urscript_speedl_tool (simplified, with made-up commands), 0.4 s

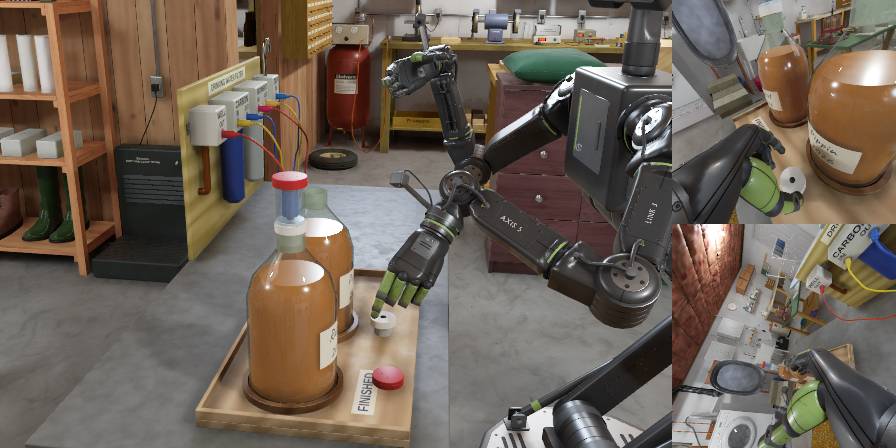R 167 174 1450, 14 -16 -98, -93 32 -19, 96, tips 15 -12 123, 21 106 124, 4 106 125, -13 107 122, -28 104 102. L 84 511 1036, -38 92 14, 39 2 92, 39, tips 15 -9 124, 16 -84 125, 6 -44 74, -10 -40 66, -21 -39 59. Camera 585, 0 34 94, 100 -1 0

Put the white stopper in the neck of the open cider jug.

right: speedl(in_tool([0.000, 0.000, 0.000, 0.00, 0.00, 0.00]), a=5)
right: rq_move(0)
right: set_thumb([0.000, 0.000, 0.000])
right: set_index([0.000, 0.000, 0.000])
right: set_middle([0.000, 0.000, 0.000])
right: set_ring([0.000, 0.000, 0.000])
right: set_little([0.000, 0.000, 0.000])
left: speedl(in_tool([-0.016, 0.013, 0.036, 0.00, 0.00, 0.00]), a=5)
left: rq_move(152)
left: set_thumb([0.000, 0.000, 0.000])
left: set_index([0.000, 0.000, 0.000])
left: set_middle([0.000, 0.000, 0.000])
left: set_ring([0.000, 0.000, 0.000])
left: set_little([0.000, 0.000, 0.000])
